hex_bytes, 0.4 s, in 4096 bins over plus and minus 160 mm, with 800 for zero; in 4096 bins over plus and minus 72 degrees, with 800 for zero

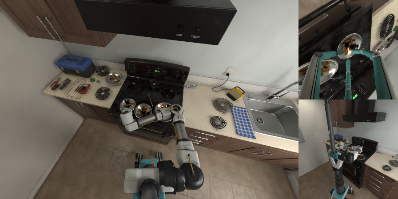R -211 866 467, -18 76 63, -21 -66 72, 33, tips 0 -23 199, 20 11 199, -19 11 199. Base. Head -1 56. Camera 958, 0 83 56, 100 0 0

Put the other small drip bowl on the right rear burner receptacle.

7FD8267C1800800800D03800800800800800800800800800800800800800800
